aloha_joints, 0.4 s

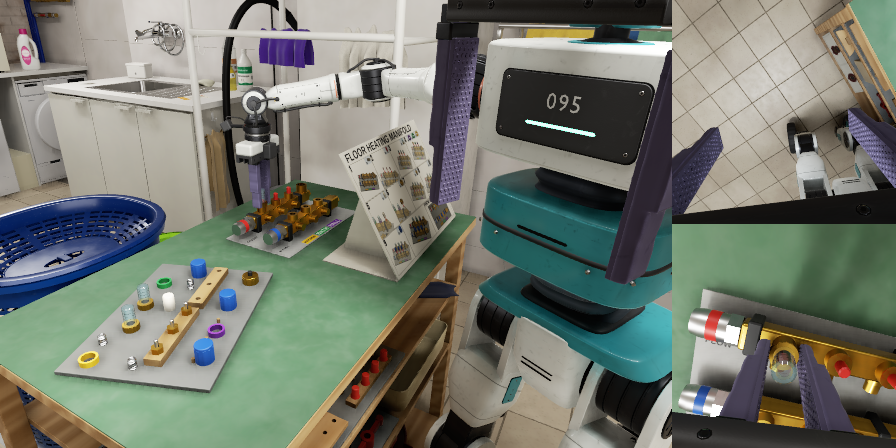R joints 112 101 -120 68 -90 80 -153, 258 -720 879, 0 0 -100, -85 -53 0, 29. L joints 115 31 -81 79 -72 115 -127, 474 183 1207, 0 0 -100, 0 -100 0, 128. Torso joints 388. Base. Camera 737 354 1328, -51 -76 -41, -83 55 1
[2.013, 0.549, -1.414, 1.373, -1.249, 2.010, -2.215, 1.00, 1.949, 1.757, -2.096, 1.190, -1.578, 1.404, -2.674, 0.22, 0.388, 0.000, 0.000, 0.000]

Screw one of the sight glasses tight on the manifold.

[2.012, 0.549, -1.414, 1.373, -1.250, 2.010, -2.215, 1.00, 1.934, 1.754, -2.088, 1.187, -1.571, 1.400, -1.847, 0.00, 0.388, 0.000, 0.000, 0.000]
